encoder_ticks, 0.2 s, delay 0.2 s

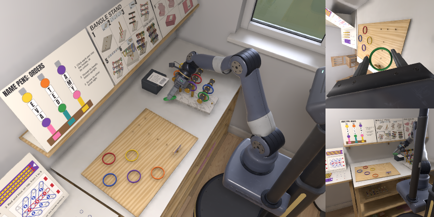R joints 21 42 76 49 74 -58, 579 -31 997, 22 69 -69, 38 -71 -59, 66. Torso joints 488. Base. Camera 90 815 2078, 34 -54 -77, -85 -53 0
2293,2523,2911,2603,2889,1385,66,488,0,0,2048

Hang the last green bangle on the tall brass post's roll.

2453,2518,2882,2641,2977,1453,56,488,0,0,2048
